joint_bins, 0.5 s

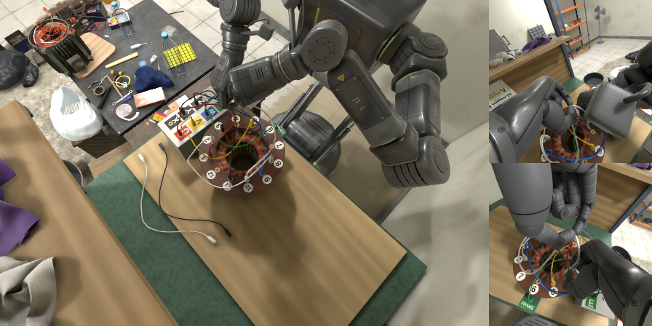R joints 111 35 -84 115 79 -75 93, 444 -15 271, -8 38 -92, 100 0 -9, 3, tips 17 33 106, 18 59 108, 6 43 74, -10 40 66, -21 39 60. L joints 99 32 -58 109 76 -79 62, 463 3 361, 3 -41 -91, -92 34 -18, 0, tips 18 -39 107, 19 -52 108, 7 -45 63, -10 -43 56, -22 -42 51. Torso joints 263. Base. Camera 687 294 832, -23 -29 -93, -74 67 -2

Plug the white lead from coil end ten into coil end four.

128 128 128 128 128 128 128 0 129 131 126 129 125 125 129 128 126 128 128 125 127 128 126 128 128 128 128 128 128 128 0 128 128 128 128 128 128 128 128 128 128 128 128 128 128 128 128 128 128 128
